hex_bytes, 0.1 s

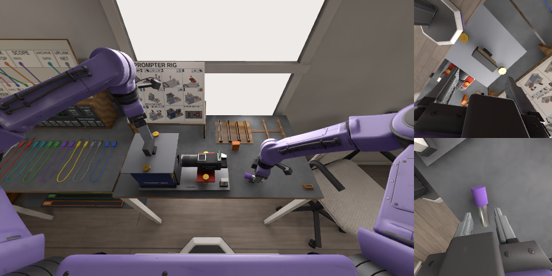R 236 668 305, 0 100 0, 30 0 95, 44. L -221 387 353, 0 100 0, -51 0 86, 91. Base. Head 0 52. Camera 1530, 0 78 62, 100 0 0

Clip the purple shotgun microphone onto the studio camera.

8047FD84F80080080089680080080080080080007D800800800800800
